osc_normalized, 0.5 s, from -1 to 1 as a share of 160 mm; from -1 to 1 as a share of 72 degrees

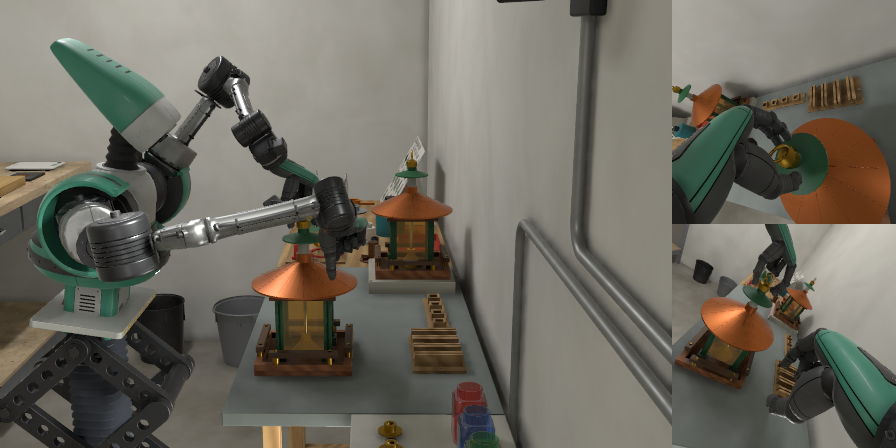R 507 -263 284, -2 34 -94, 11 94 34, 24, tips 15 20 124, 15 74 125, 6 43 74, -10 40 66, -21 39 59. L 433 -14 305, -1 -2 -100, -87 -49 2, 42, tips 15 -18 125, 24 -75 125, 6 -76 125, -10 -40 66, -21 -39 59. Base. Camera 573 -1692 700, -4 97 -23, 100 4 -1

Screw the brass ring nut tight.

[0.000, 0.000, 0.000, 0.000, 0.000, 0.000, 0.49, 0.000, 0.000, 0.000, 0.000, 0.000, 0.000, 0.000, 0.000, 0.000, 0.000, 0.000, 0.000, 0.000, 0.000, 0.000, -0.003, 0.004, 0.002, 0.011, 0.010, 0.826, 0.12, 0.000, 0.000, 0.000, 0.000, 0.000, 0.000, 0.000, 0.000, 0.000, 0.000, 0.000, 0.000, 0.000, 0.000, 0.000, 0.000, 0.000, 0.000]
